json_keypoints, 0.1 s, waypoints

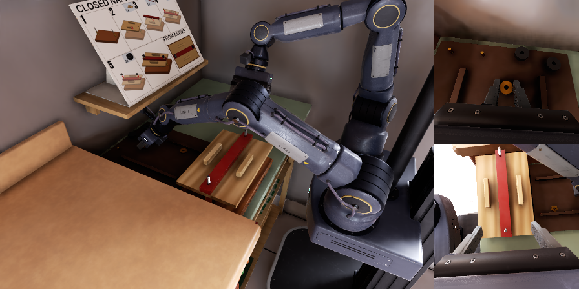R 430 49 215, 1 43 -90, 100 -2 0, 95. L 781 156 24, 66 -1 -76, 0 -100 0, 24. Base. Camera 161 797 680, 35 -71 -61, -89 -45 1
{"right": {"points": [429.3, -3.3, 323.4, 372.9, 49.7, 215.2, 487.8, 47.6, 215.3]}, "left": {"points": [702.4, 156.6, 114.4, 780.9, 133.7, 23.9, 781.1, 178.1, 23.6]}, "base": [0.0, 0.0, 0.000]}

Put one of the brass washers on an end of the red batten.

{"right": {"points": [430.4, -2.2, 323.9, 372.9, 49.9, 215.8, 487.8, 47.9, 214.8]}, "left": {"points": [687.8, 156.5, 131.7, 766.2, 139.0, 40.8, 766.3, 174.3, 40.9]}}
